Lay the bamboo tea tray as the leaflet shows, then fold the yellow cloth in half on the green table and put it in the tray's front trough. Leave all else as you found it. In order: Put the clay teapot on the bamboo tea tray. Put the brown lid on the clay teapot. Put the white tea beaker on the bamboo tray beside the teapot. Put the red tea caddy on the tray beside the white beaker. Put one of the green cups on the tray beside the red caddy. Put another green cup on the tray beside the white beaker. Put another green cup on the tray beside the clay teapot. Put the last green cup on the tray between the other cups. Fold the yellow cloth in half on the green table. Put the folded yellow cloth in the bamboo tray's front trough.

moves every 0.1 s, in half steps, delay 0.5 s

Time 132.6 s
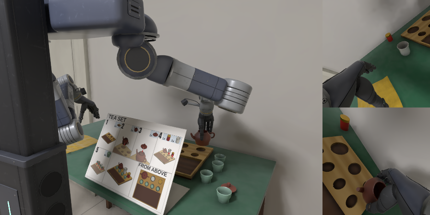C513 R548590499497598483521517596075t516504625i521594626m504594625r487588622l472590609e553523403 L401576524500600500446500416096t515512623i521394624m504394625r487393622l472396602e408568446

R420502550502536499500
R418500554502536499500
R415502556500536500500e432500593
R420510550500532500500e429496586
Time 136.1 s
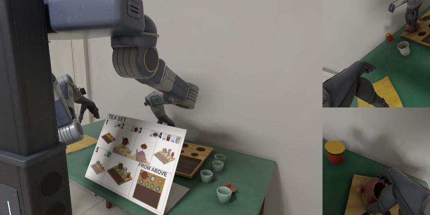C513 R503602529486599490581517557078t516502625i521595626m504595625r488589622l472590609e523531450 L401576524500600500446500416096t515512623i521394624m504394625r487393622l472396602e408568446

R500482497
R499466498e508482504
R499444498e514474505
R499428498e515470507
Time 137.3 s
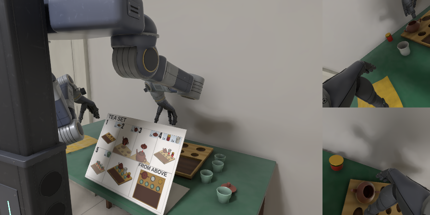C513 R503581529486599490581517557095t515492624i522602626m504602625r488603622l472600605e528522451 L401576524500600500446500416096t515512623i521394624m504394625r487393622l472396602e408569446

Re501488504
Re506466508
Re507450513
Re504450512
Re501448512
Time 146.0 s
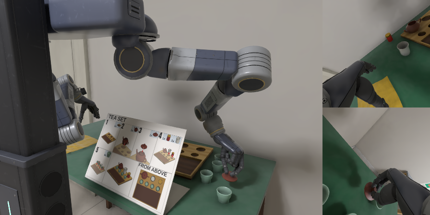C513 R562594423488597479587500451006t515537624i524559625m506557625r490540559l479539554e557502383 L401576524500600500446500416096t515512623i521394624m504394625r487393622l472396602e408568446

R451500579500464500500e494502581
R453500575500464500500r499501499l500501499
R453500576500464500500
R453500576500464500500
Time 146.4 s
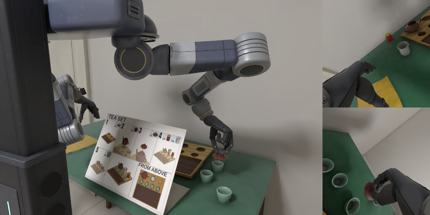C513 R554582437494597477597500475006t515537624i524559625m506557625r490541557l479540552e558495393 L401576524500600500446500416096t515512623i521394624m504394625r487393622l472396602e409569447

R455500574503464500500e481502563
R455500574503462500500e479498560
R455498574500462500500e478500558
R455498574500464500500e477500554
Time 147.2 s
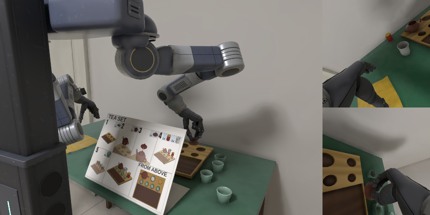C513 R535582472508597477595500531006t515537624i524559625m506557625r490542556l478542551e552497425 L401576524500600500446500416096t515512623i521394624m504394625r487393622l472396602e408568446

R448500582500462500500e467506543
R449500586501464502500e462500547
R448498589503466500500
R447498587502468499500
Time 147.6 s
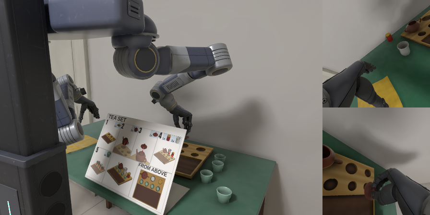C513 R525582490513597479583501556006t515537624i524559625m506557625r490542556l478542551e546497436 L401576524500600500446500416096t515512623i521394624m504394625r487393622l472396602e408569446

R451506579500472500500
R460512568501478502500e459518535
R475520540503486500500e471514521 Le499496498
R491526514503492500500
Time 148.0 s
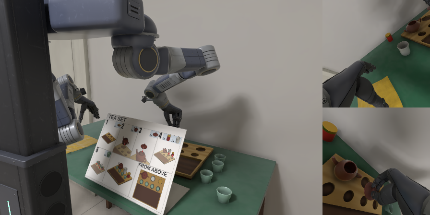C513 R514582509519597484564501577006t515537624i524559625m506557625r490542556l478542551e538498447 L401576524500600500446500416096t515512623i521394624m504394625r487393622l472396602e408569447

R498518501
hold
R502498499
hold
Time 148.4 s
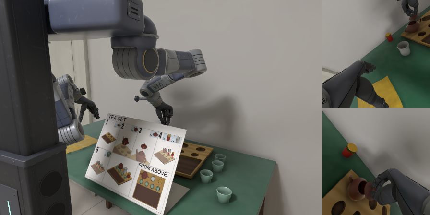C513 R504584527522597488546501589006t515537624i524559625m506557625r490542556l478542551e529501456 L401576524500600500446500416096t515512623i521394624m504394625r487393622l472396602e409569447

R500498497
R501502494
R500506493
R500508493
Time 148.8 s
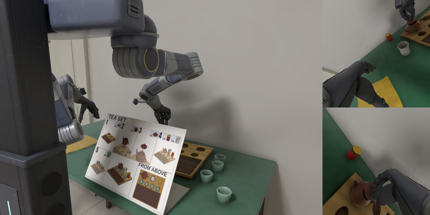C513 R502588529522597490543500591006t515537624i524559625m506557625r490542556l478542551e527504457 L401576524500600500446500416096t515512623i521394624m504394625r487393622l472396602e408568446

R499508496
R499508498
R499508498
R500506497
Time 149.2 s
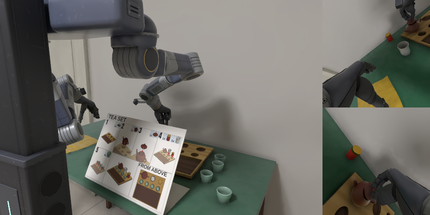C513 R503589529522597490543500590006t515537624i524559625m506557625r490542556l478542551e527504456 L401576524500600500446500416096t515512623i521394624m504394625r487393622l472396602e408568446

R500504497
hold
hold
R500500497t500505498i499497499m500498499
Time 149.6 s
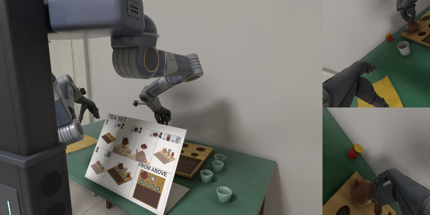C513 R502590529522597490543500590006t515537624i524559625m506557625r490542556l478542551e527505456 L401576524500600500446500416096t515512623i521394624m504394625r487393622l472396602e408568446

Rt500501500i500500501m500500501
R500498497t500499500i500502500m500502500
Rt500498500i500503500m500503500
Rt500497499i500504499m500504499
R499498498t500492500i500508500m500509500r500499502l500499501
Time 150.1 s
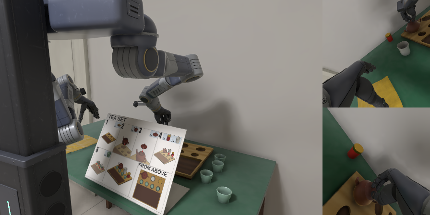C513 R503591529522597490543499590006t515537624i524559625m506556625r490542556l478542551e527506456 L401576524500600500446500416096t515512623i521394624m504394625r487393622l472396602e408568446

Rt500484500i500515500m500516500r501497503l501497503
R499496498t500478500i500521500m500522500r500499506l500499504
R499478498500498500500t500478500i500520500m500521500r500499504l501499503
R493458497501496502500r500500503l501499506e508474497
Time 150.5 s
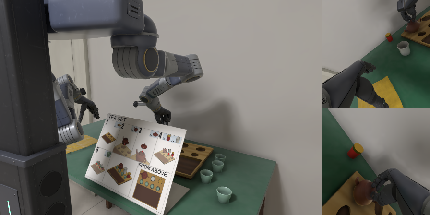C513 R503591529522597490543500590010t515535624i524561625m506559625r490542556l478542551e527506456 L401576524500600500446500416096t515512623i521394624m504394625r487393622l472396602e408568446

R463454497502492506500r500500502e501474502
R430462496503486510500r500500502e491482509
R406482496505480514500r500500502e487498509
R397496498506476515500r500500502e481508514
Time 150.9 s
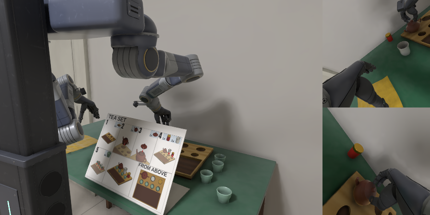C513 R502591529522597490543500590041t515519624i524576625m506575625r490540559l478540553e527506456 L401576524500600500446500416096t515512623i521394624m504394625r487393622l472396602e408568446

R394504497504476516500r500500502e476514515 Le501500502
R396504496504476516500e474516516
R399504496503478515500e470518517
R409512497502482513500e467524516
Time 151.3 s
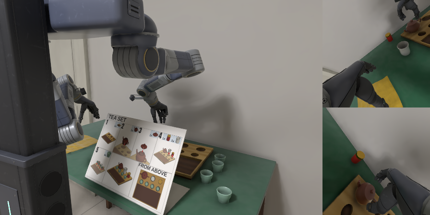C513 R495582528518598492537500593069t515505624i524589625m506588625r490540563l479539559e528500457 L401576524500600500446500416096t515512623i521394624m504394625r487393622l472396602e408569446

R442522498501488509500e475524510
R473530497501494504500e488520504
R490520497
hold
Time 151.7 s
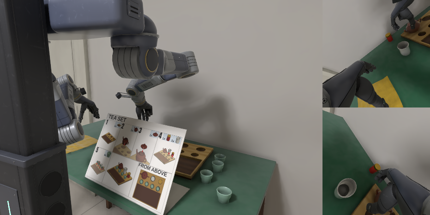C513 R471582529507600499519500598069t515505624i524589625m506589625r490540566l479539559e523503460 L401576524500600500446500416096t515512623i521394624m504394625r487393622l472396602e408569447

R502500499501500502500
hold
R500498497
R500502497
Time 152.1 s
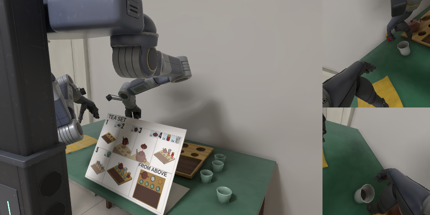C513 R457588528501600500509500600069t515505624i524589625m506589625r490540566l479539559e517508463 L401576524500600500446500416096t515512623i521394624m504394625r487393622l472396602e408569447

R499522496500498500500
R496546495
R498550497
R500540497e488520501
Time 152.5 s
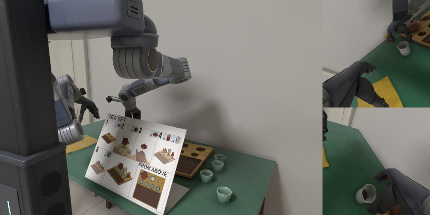C513 R457588528500600500509500600069t515505624i524589625m506589625r490540566l479539559e517508462 L401576524500600500446500416096t515512623i521394624m504394625r487393622l472396602e408569447

R500520497e491510501
Re497504500
hold
hold
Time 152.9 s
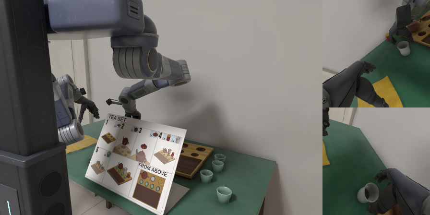C513 R456595528500600500508500600069t515505624i524589625m506589625r490540566l479539559e515514462 L401576524500600500446500416096t515512623i521394624m504394625r487393622l472396602e408569447

hold
hold
R502500496
hold
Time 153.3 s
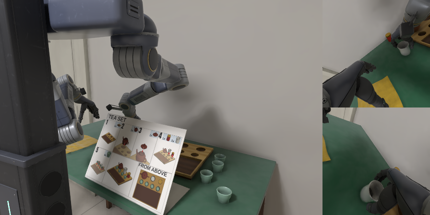C513 R456599528500600500508500600069t515505624i524589625m506589625r490540566l479539559e515515462 L401576524500600500446500416096t515512623i521394624m504394625r487393622l472396602e408568446

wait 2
Rt500509500i500492500m500492500
R502500499t500512500i500488500m500488500
Rt500512500i500488500m500488500
R500502497t500502500i500499500m500499500
Rt501511499i499497500m500497499r500501499l500500499
R500502497t502521497i499492499m500493498r500500497l500500497
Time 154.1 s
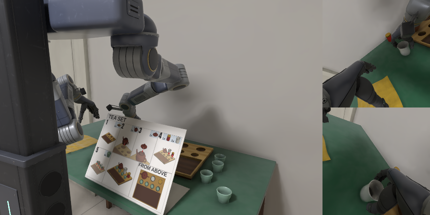C513 R457599528500600500508500600069t515505624i524589625m506589625r490540566l479539559e515515462 L401576524500600500446500416096t515512623i521394624m504394625r487393622l472396602e408568446

Rt502525495i499488498m500489497l501500497
R500498500r500500497
R500480500t502526495i499485498m500486497r500500497l501501497
R499454498
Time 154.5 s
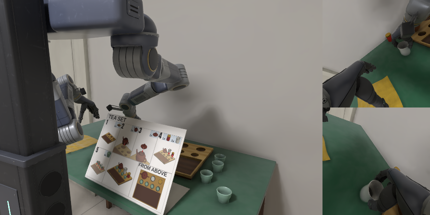C513 R457599528500600500508500600051t515513625i524579626m506579626r490540566l479539559e515515462 L401576524500600500446500416096t515512623i521394624m504394625r487393622l472396602e408568446

R500428497r500500497l500500498e512458503
R504412495t502526494r500501497l500500498e518442502
R518404494e530444491
R540408491e544446478 Le501500502
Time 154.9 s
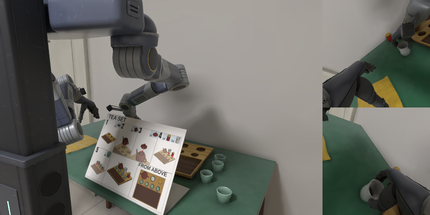C513 R457600528500600500508500600048t515516624i524579625m506579625r490540563l479539557e515515462 L401576524500600500446500416096t515512623i521394624m504394625r487393622l472396602e408568446

R569434487r499501498l500501499e559454465
R594464479e569474448
R605482478e572484439
R606492480r500501499l500501499e565486436
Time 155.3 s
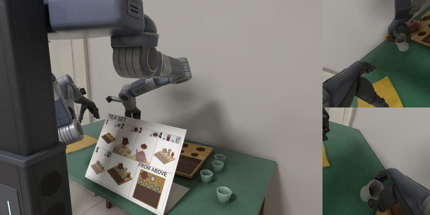C513 R457586528500600500508500600048t515515624i524578625m506578625r490540559l479539554e518506462 L401576524500600500446500416096t515512623i521394624m504394625r487393622l472396602e408569446

R605498478e558488436 Le501498502
R605496478e553490433
R605498478e547488432
R605500478e539490435
